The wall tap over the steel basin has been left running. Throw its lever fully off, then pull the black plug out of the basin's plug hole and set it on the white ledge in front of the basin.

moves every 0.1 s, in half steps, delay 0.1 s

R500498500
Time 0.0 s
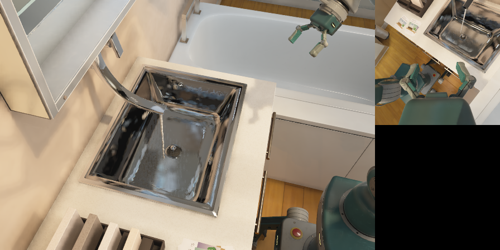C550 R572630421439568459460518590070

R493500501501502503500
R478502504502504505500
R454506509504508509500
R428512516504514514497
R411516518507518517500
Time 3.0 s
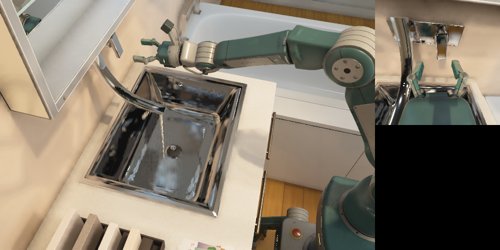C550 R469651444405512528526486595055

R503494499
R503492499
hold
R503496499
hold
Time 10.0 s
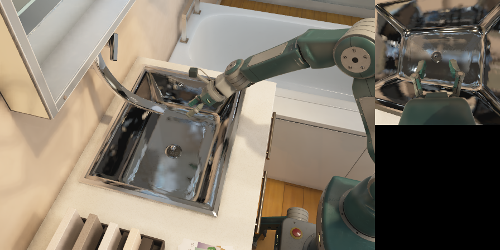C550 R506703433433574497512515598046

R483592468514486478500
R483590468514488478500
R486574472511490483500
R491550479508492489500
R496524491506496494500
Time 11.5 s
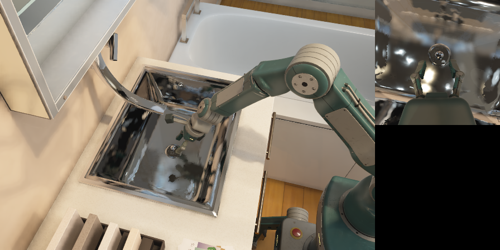C550 R495736424450587501501500600046

R486522501
R489516499
R496506500
R500500500
hold
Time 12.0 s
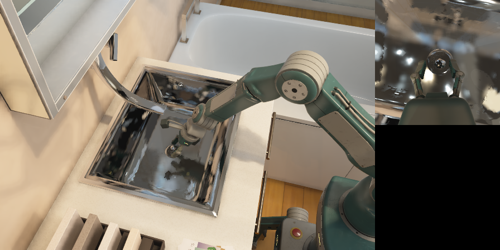C550 R492742424450587501501500600046

R502496501500500500460
R502496501500500500460
R501498498500500500460
R501498498500500500461
hold
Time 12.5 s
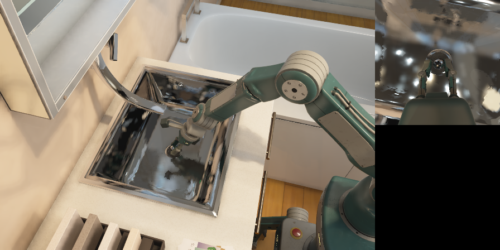C550 R492741425450586501502499600020

hold
hold
hold
R501492494
R501482494
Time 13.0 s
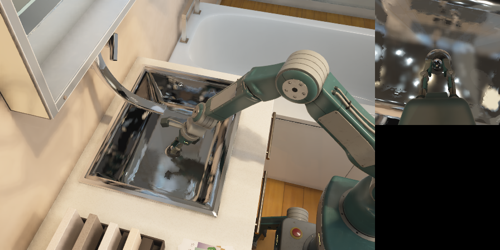C550 R492741425450587501502499600019

R501472494
R503468499
R503464499
R503464499
R501476498
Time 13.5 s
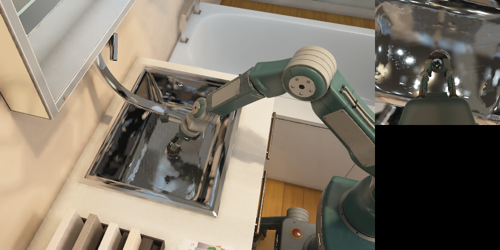C550 R492734424450587501501500600019

hold
hold
hold
hold
hold
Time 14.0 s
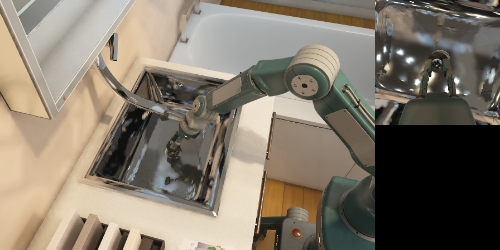C550 R492732424450587501501500600019

R513486500
R529470502
R549448502
R567434502
R576424502
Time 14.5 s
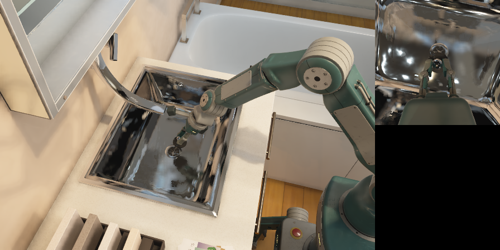C550 R500725424450586501501500600019

R578422503
R578422503
R580422502
R584426500
R590436497
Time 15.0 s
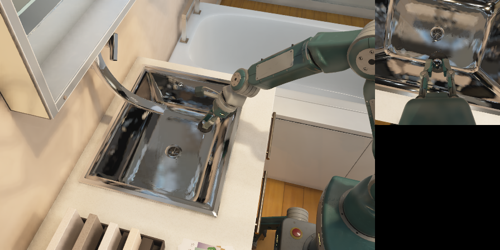C550 R521704425449586501501500600019

R596452490
R603468485
R606486480
R601502477
R581518480
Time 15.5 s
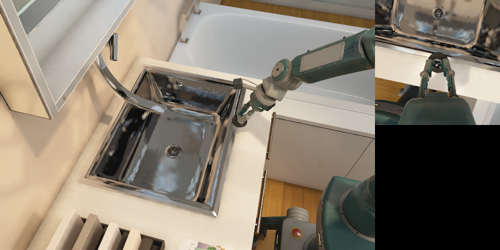C550 R547696421449586501501500600019

R558530486
R532536492
R511534497
R502528501
R502518501
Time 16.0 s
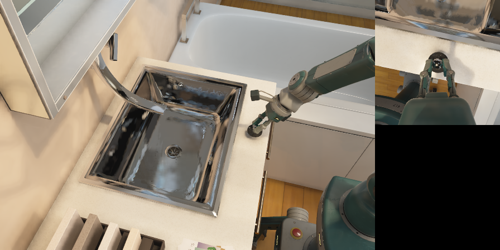C550 R558704419450587500501500600019

R502508501
hold
hold
R501498498500500500513
hold
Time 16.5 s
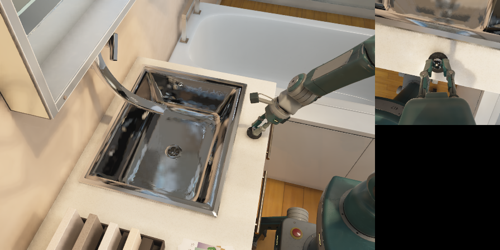C550 R558706419450587500501500600019

hold
hold
R502494501500500500506
R506482501
R511462501500500500515
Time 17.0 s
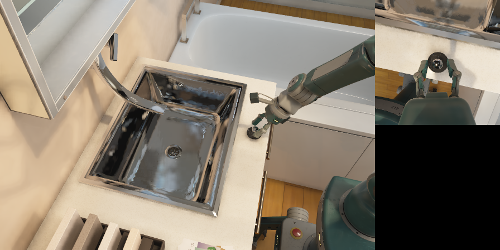C550 R558706419450587500501501600038

R514432503
R516408509500500500520
R514398517
R509400521500500500511
R507422517
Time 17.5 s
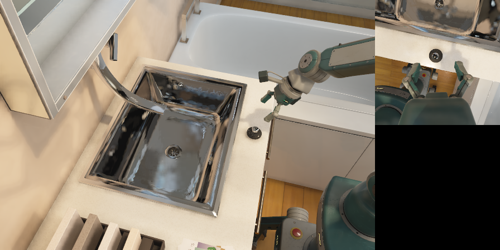C550 R561685422450586500501500600066

R503450511
R502476505
hold
hold
hold
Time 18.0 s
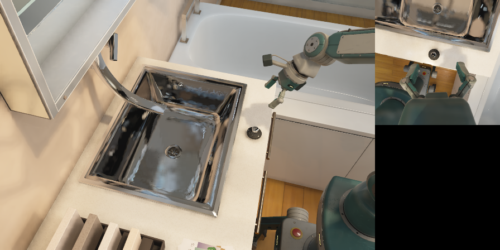C550 R562676424450587500501500600070

hold
R500498500
hold
R500498500
R500498500
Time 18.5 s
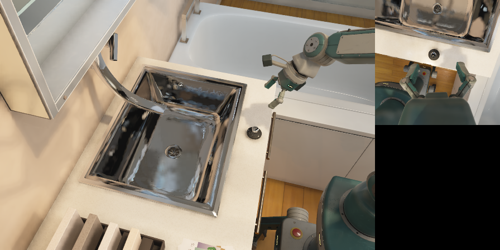C550 R561676424450586500501500600070

hold
hold
hold
hold
hold
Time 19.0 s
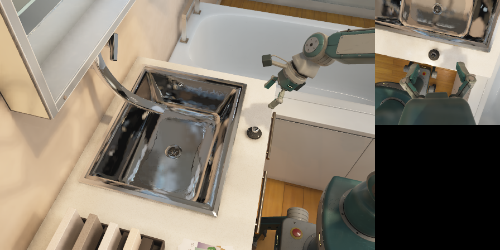C550 R561676424450586500501500600070

hold
hold
hold
hold
hold
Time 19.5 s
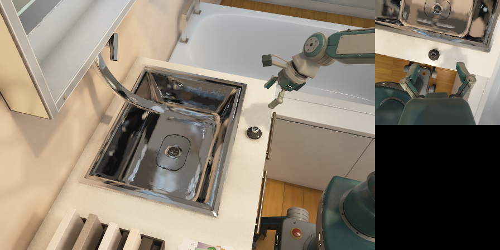C550 R561676424450586500501500600070

hold
hold
hold
hold
hold
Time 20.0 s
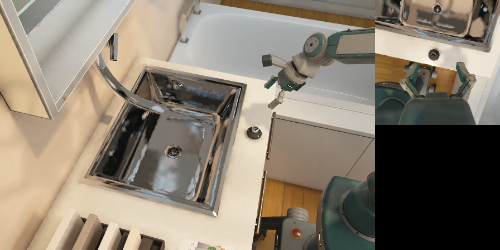C550 R561676424450586500501500600070

done
